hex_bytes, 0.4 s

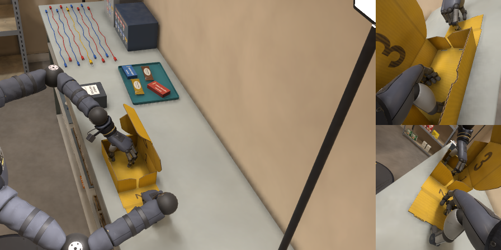R -18 1255 989, -3 100 8, -40 -9 91, 37, tips 15 11 112, 15 82 113, 6 44 75, -10 40 66, -21 39 60. L -145 1243 1231, 1 100 0, -95 1 30, 57, tips 15 -11 124, 21 -82 126, 4 -83 125, -12 -83 122, -28 -85 109. Base. Camera 1260, 7 64 77, 99 -10 0

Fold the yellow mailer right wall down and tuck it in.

80E88A7F38008008009F48008008008008008008008008008008008008008008008008008008008008008F78008008008008008008028128098008008008008008008008007FD
